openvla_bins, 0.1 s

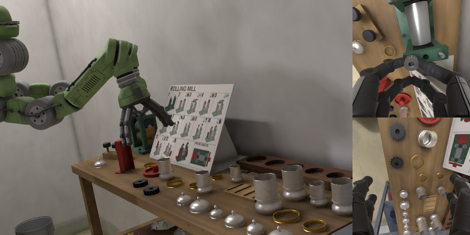R -85 43 1355, 37 92 10, 80 -37 47, 126, tips 18 -74 147, 18 74 147, -18 74 147, -18 -74 147. L -145 -18 1844, 20 98 7, 94 -21 27, 16, tips 18 16 146, 18 -17 146, -18 -3 145, -18 6 145. Base. Camera 430, -17 -97 -16

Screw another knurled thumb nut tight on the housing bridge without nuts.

128 128 128 128 128 128 255 128 128 128 128 128 128 128 128 128 128 128 128 125 129 128 135 167 135 3 128 133 133 128 121 135 128 122 137 128 135 137 128 128 128
